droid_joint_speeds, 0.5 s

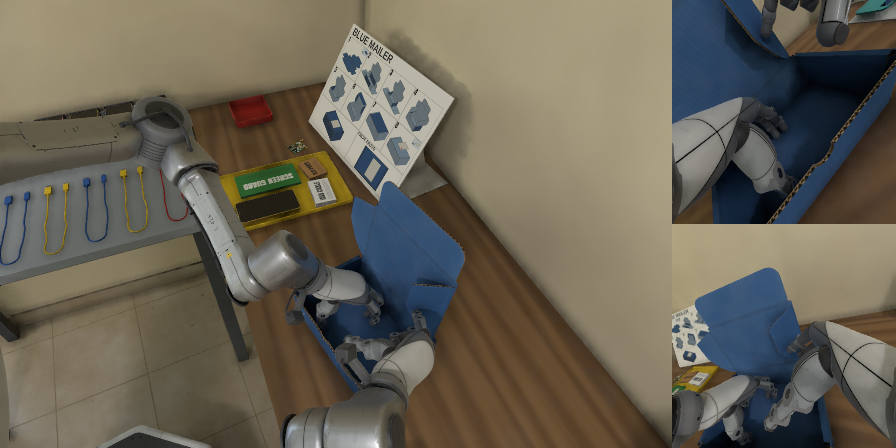R joints 23 47 -39 120 26 -42 95, 625 -122 143, 15 80 -58, 98 -18 0, 72, tips 9 -10 133, 16 110 135, 7 47 81, -11 43 71. L joints 65 32 -91 103 25 -64 86, 619 -22 17, 1 0 -100, -95 31 -1, 76, tips 11 -3 133, 26 -98 135, 7 -92 134, -11 -44 70. Torso joints 713. Base. Camera 372 -407 795, 34 59 -74, 86 -50 -1

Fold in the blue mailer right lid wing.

[-0.02, -0.10, 0.02, 0.01, -0.14, -0.10, 0.06, 0.30, 0.000, 0.000, 0.000, 0.000, 0.005, -0.001, 0.000, 0.000, 0.000, 0.000, 0.000, 0.000, 0.00, 0.00, 0.00, 0.01, 0.00, -0.01, 0.00, 0.30, 0.000, 0.000, 0.000, 0.000, 0.000, 0.000, 0.000, 0.000, 0.000, 0.000, 0.000, 0.000, -0.002, 0.000, 0.000, 0.000]
